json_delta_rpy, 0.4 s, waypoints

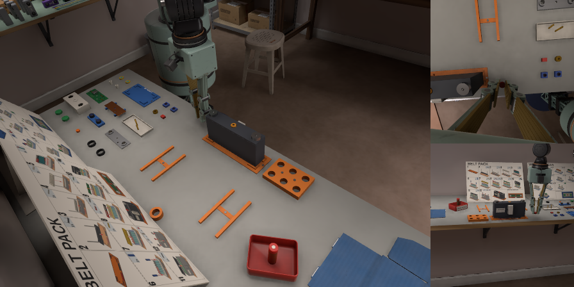R 496 -330 51, 0 0 -100, -98 21 0, 16. Base. Camera 1051 -761 606, -54 46 -71, 71 70 -9

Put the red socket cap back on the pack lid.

{"arm": {"position": {"x": 35.9, "y": -4.6, "z": 93.3}, "rotation": {"roll": 0.1, "pitch": 0.4, "yaw": 15.0}, "grip": 0.05}, "base": {"forward": -0.1, "left": 0.0, "turn_left": 0.0}}
